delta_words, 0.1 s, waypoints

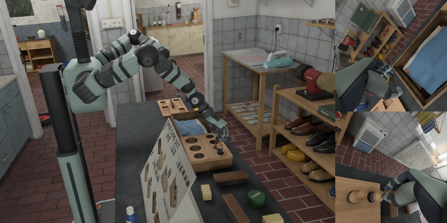R 185 589 1056, 2 100 -3, 87 -3 -49, 6, tips 12 29 104, 17 45 105, 3 50 105, -10 42 102. L 46 546 1515, -21 98 -3, -97 -21 -15, 36, tips 13 -15 105, 18 -63 105, 4 -64 105, -11 -64 102. Base. Camera 728, -3 39 92, 100 8 0

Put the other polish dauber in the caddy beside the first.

R right 1 down 3 close 6t500515495i499491496m501491496r500500500 L right 0 tipaway 0 open 1t500500500i500500500m500500500r500500500 B501500500
